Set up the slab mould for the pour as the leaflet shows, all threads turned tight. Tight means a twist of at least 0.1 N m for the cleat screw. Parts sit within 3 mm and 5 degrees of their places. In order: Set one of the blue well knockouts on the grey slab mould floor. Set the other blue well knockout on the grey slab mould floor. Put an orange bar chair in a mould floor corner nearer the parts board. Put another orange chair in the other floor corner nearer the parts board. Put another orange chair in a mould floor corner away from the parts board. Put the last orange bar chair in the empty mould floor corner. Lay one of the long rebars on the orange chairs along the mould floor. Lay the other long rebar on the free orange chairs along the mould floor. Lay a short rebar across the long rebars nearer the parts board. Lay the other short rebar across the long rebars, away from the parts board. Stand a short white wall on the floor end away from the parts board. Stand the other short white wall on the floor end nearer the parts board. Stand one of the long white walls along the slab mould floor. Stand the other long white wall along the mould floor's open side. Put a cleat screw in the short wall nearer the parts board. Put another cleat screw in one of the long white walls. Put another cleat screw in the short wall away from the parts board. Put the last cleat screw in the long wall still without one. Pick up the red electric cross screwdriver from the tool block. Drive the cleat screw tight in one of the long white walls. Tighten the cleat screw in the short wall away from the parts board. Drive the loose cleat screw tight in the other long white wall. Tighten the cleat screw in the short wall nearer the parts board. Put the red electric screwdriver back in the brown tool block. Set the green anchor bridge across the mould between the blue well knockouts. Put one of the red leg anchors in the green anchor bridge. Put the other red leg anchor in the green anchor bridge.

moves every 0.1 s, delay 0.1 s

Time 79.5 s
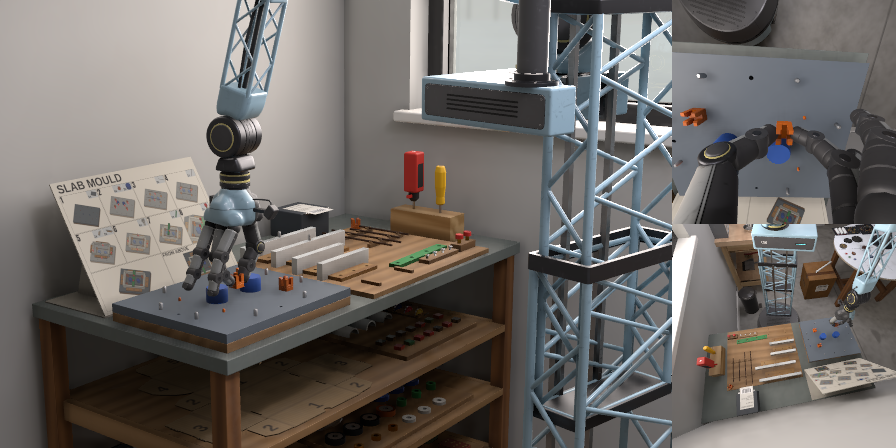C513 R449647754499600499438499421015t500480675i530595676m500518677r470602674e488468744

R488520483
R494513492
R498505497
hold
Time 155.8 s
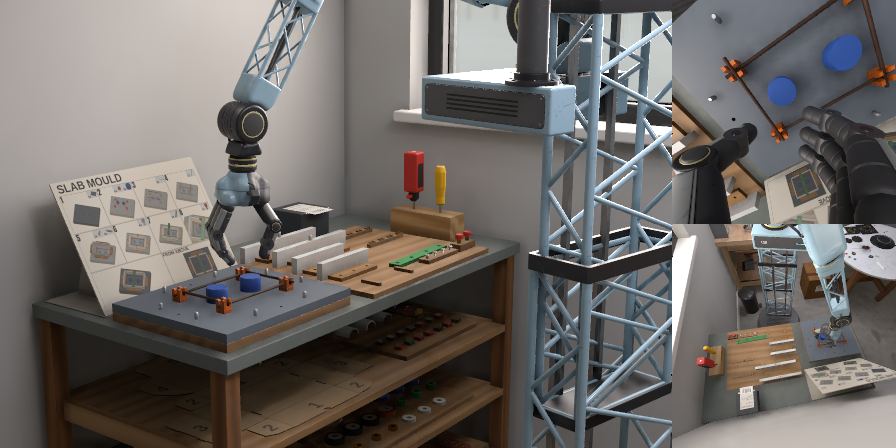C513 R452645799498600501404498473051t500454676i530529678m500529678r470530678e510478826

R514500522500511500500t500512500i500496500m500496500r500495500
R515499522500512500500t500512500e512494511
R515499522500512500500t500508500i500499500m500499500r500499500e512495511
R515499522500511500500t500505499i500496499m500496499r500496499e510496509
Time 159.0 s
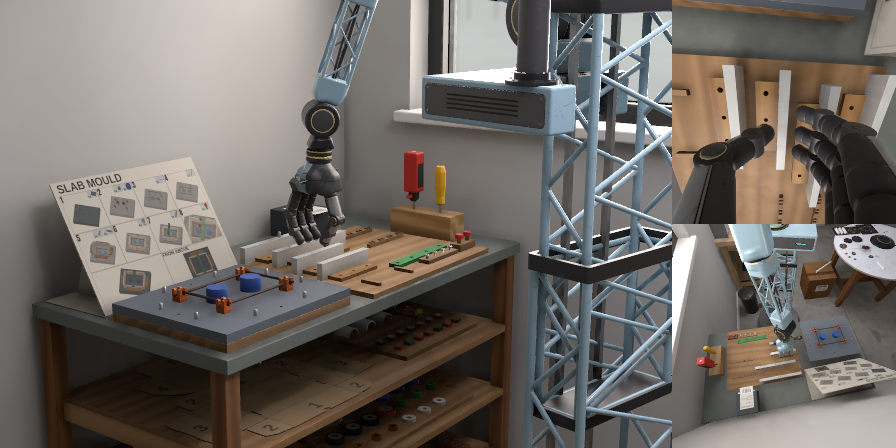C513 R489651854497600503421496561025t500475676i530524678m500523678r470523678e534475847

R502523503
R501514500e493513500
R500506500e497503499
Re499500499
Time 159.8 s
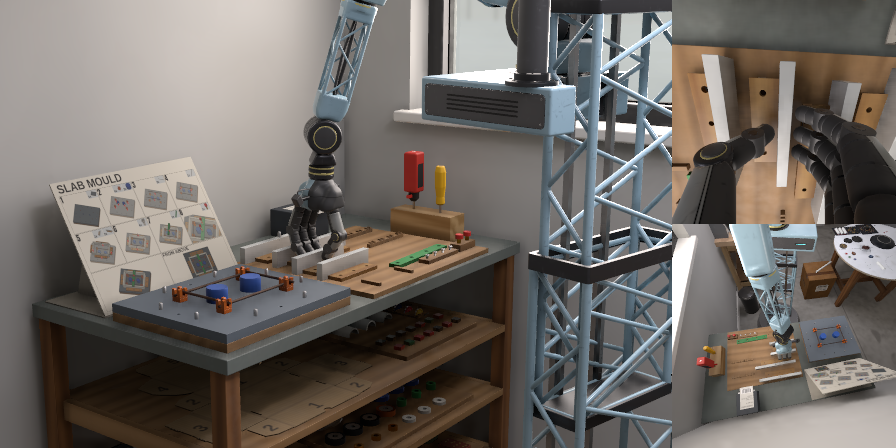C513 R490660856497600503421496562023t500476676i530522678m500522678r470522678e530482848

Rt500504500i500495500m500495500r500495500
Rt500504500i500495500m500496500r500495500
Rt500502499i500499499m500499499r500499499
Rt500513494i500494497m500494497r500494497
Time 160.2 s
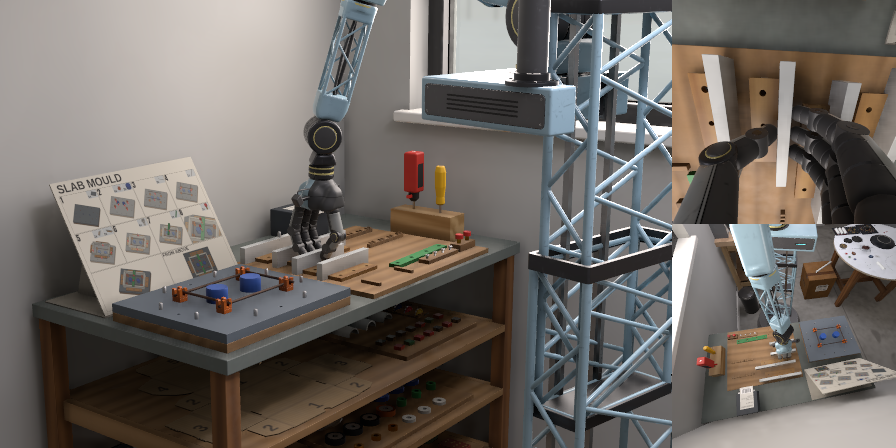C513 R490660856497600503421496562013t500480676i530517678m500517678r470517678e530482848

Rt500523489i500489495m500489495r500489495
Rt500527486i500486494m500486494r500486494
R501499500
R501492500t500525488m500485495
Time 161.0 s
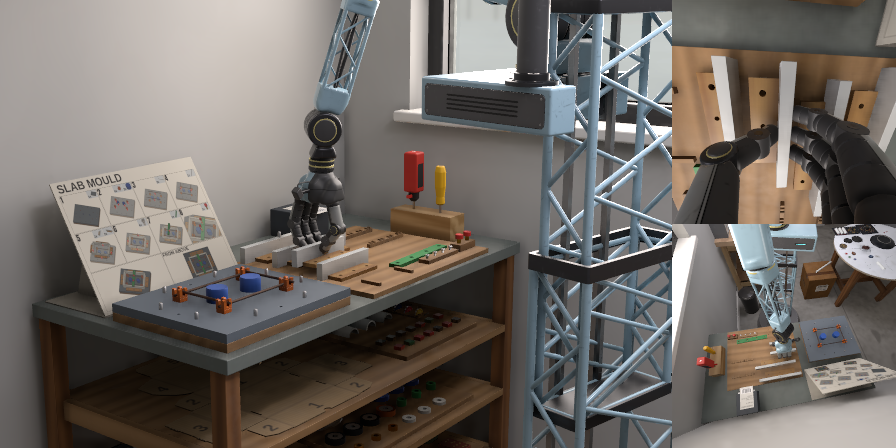C513 R490655856497600503421496562010t500483674i530516677m500516678r470516677e533478848

R500494500e504496501
R500499500500500500500e502499501
Re501501501
hold
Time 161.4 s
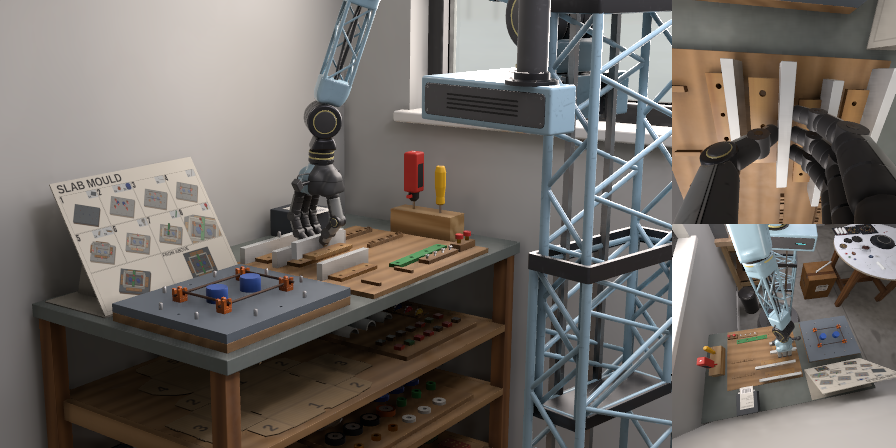C513 R490652856497600503421496561010t500483674i530516677m500516678r470516677e534475848

hold
R499490498500501500500
R497478495500502500500
R490474483500507500500
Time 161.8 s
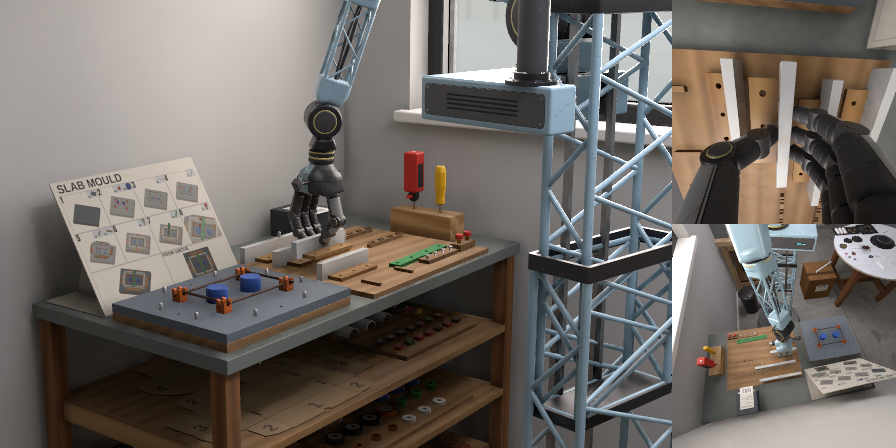C513 R490651856497600503422496562010t500483674i530516677m500516678r470516677e535474847

R483480468500512500500
R475489457500517500500
R472495452500519500500e457490454
R472498451501520500500e458494452
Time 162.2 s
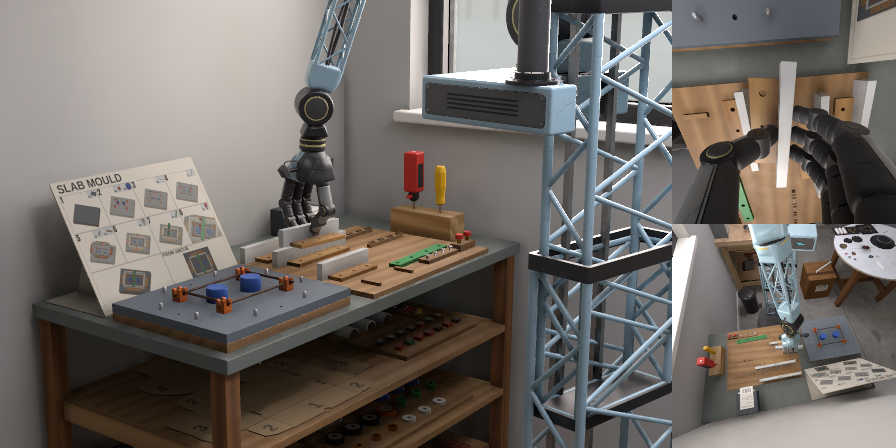C513 R483642845497600504432495573010t500483674i530516677m500516678r470516677e527465837

R473498451501520500500e460496451
R473498451500520500500e464497450
R471498451500520500500e467498451
R472499452500520500500e471500452
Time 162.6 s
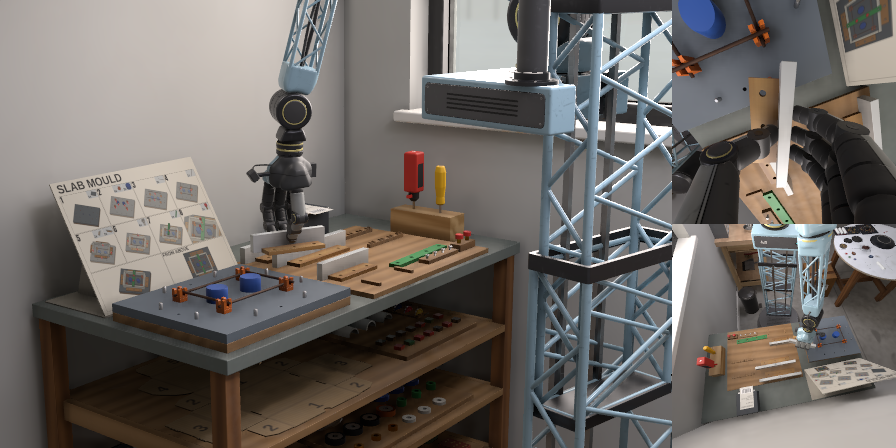C513 R472642825498600505456494590010t500483674i530516677m500516678r470516677e511463817

R473498453501520500500e474500453
R473498452501520500500e477501454
R472498451500519500500e479502454
R472498452500519500500e481504455
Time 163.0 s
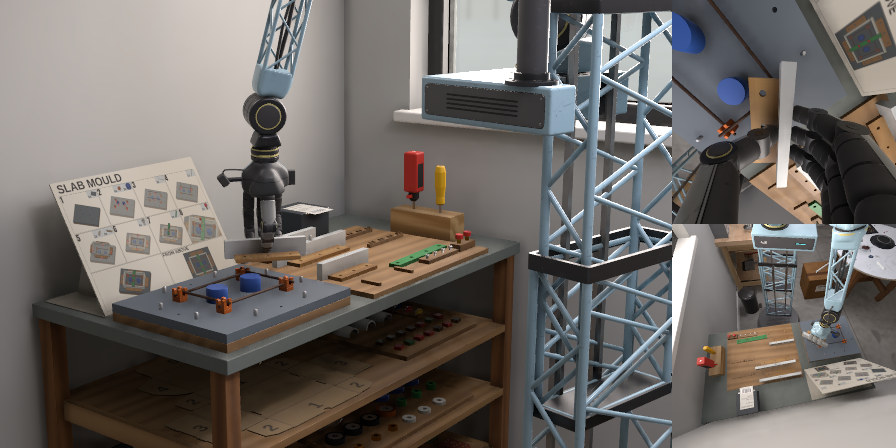C513 R460641806499600507484493598010t500483674i530516677m500516678r470516677e500463797

R472498452500520501500e484504456
R473498452501520501500e486504457
R473498452501520500500e487506457
R473498452500520500500
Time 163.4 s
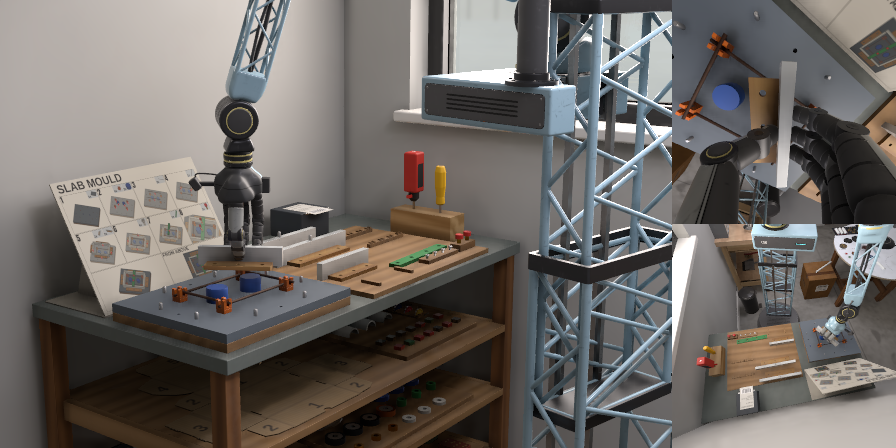C513 R449641786501600508512492599010t500483674i530516677m500516678r470516677e493465779

R472498452500520501500m500485494
R473498452500520501500
R473498452501519500500
R475505457501518500500
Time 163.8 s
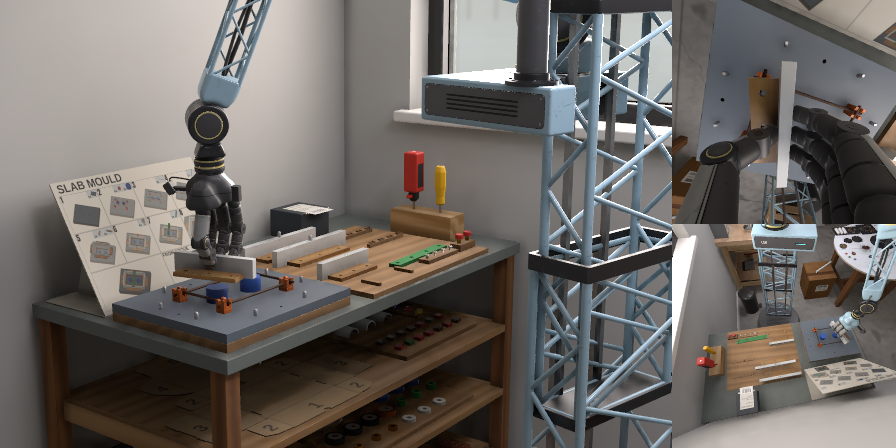C513 R437640766502600508540492591010t500483674i530516677m500516678r470516677e488468762

R478512463500515501500e491520471
R486519476500510501500e491523484
R493522488500505501500
R499517497500502500500
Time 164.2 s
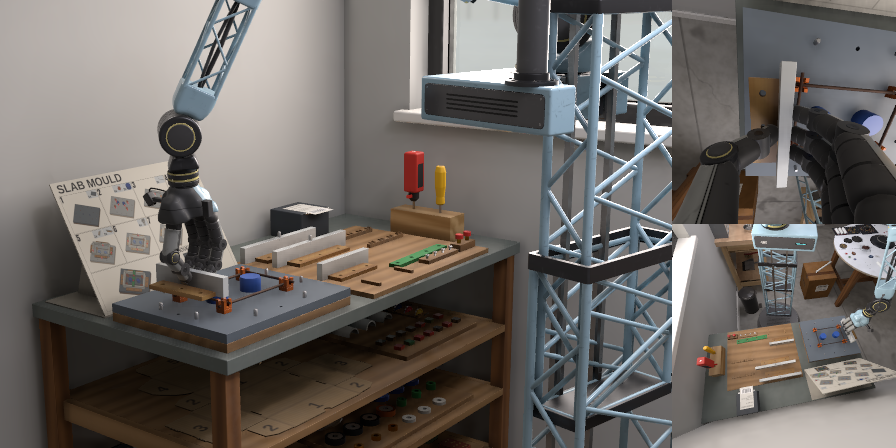C513 R428644751504600508558491581010t500483674i530516677m500516678r470516677e484476749

R500507500
hold
hold
R500502501500501500500
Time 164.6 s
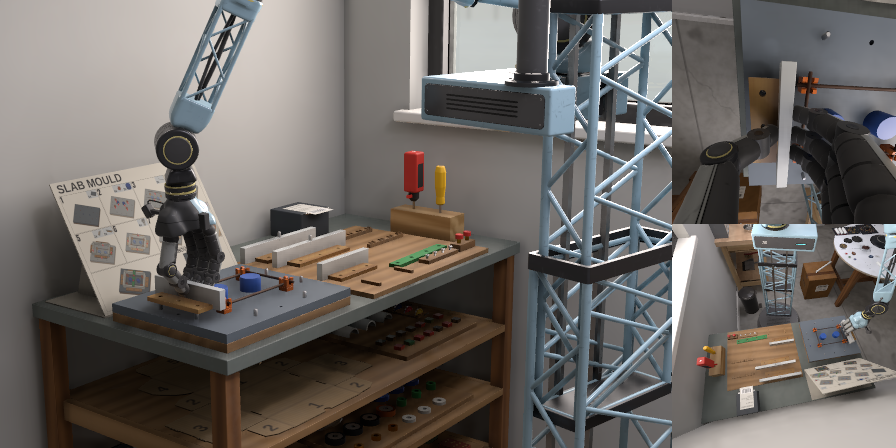C513 R428649750504600508560491579010t500483674i530516677m500516678r470516677e483480748

R499506501
R500508501501501500500
R500507500
R501507500
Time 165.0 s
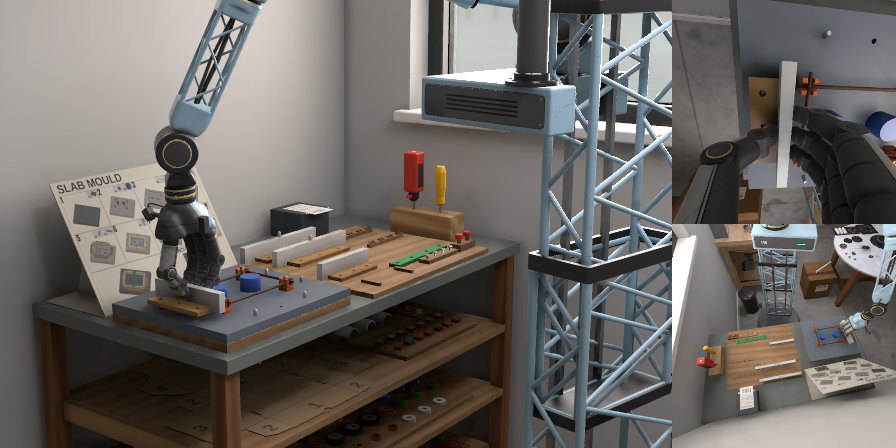C513 R427651751505600508561490579010t500483674i530516677m500516678r470516677e482482748

R501507500
hold
R500501500
hold
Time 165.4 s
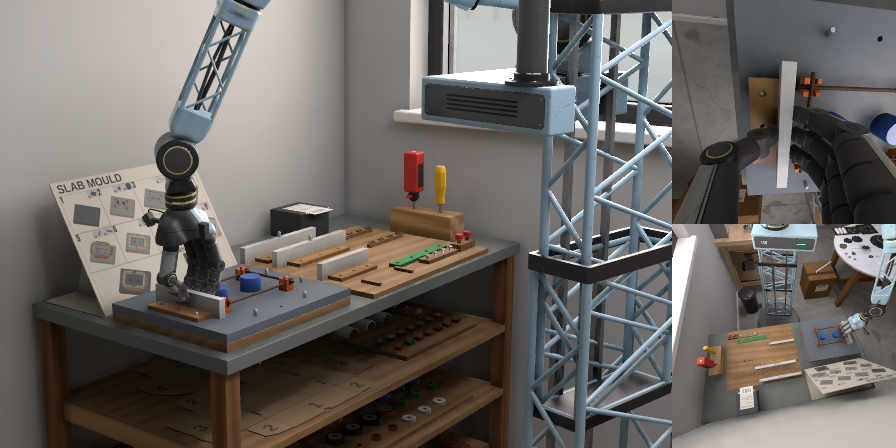C513 R427653751505600509561490579010t500483674i530516677m500516678r470516677e482484747

Rt500524488m500484493
Rt500519492i500490496m500488495r500490496
R501500500500500500500t500506498i500496499m500496499r500496499
Rt500499500i500501500m500501500r500501500
hold
Ri500501500m500501500r500501500
Rt500500499i500501500m500501500r500501500
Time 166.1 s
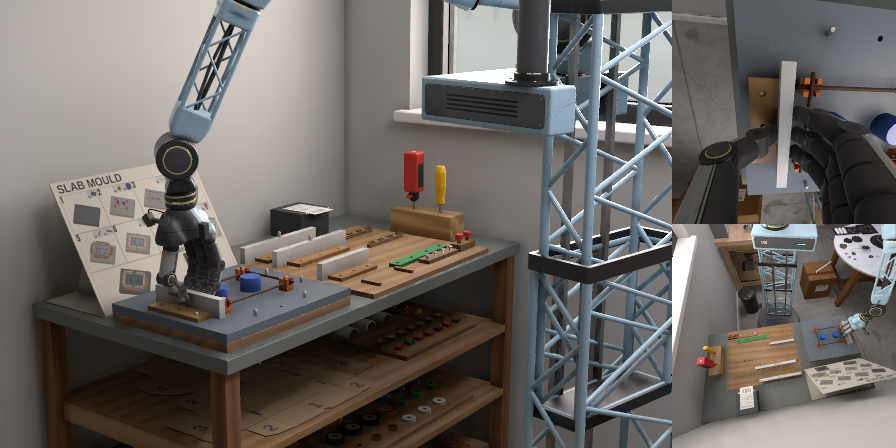C513 R427653751505600509561490579014t500480675i530518678m500517678r470517677e482484747

Rt500499500i500501500m500501500r500502500
Rm500501500
Rt500499500r500501500
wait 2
R500486501
R502473504500498500500i500502500m500501500r500501500
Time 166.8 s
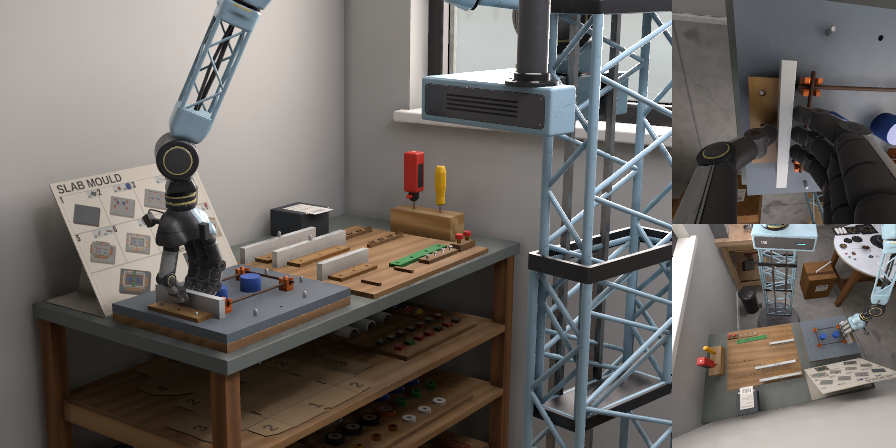C513 R428653751505599509561490579016t500479675i530519678m500519678r470519678e482484747

R509467512500494500500t500498500i500503500m500503500r500502500
R519473522500489499500t500497500i500504500m500504500r500503500
R525483531499485499500t500497501m500504500r500503500
R530493537499482499500t500497501i500502500e509481535
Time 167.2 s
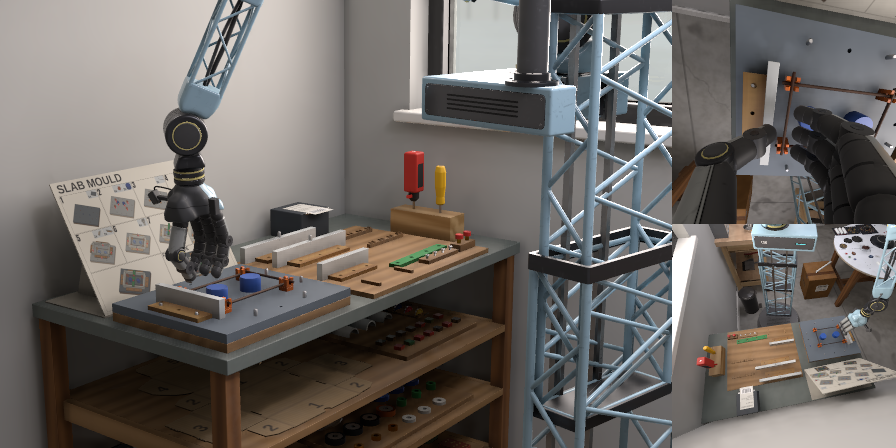C513 R432642757504599509552490585021t500477675i530522678m500522678r470521678e485473750

R532500539499481500500r500502500e508486536
R532500539499480500500i500501500e508488534
R532500538499481499500e509488533
R531500538500481499500t500499500e510489535
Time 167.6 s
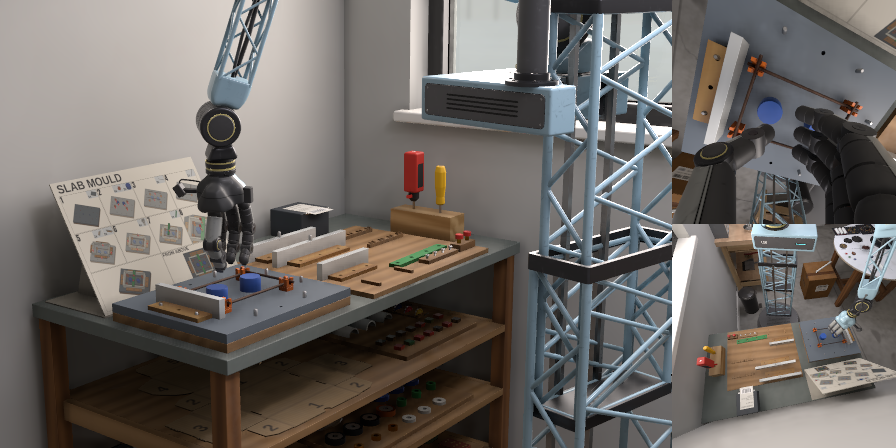C513 R445641772502600508527491596025t500475676i530523678m500523678r470523678e489466764

R531500539500481500500e510491534
R532500539499481500500
R532500539499481499500
R532500539500481499500
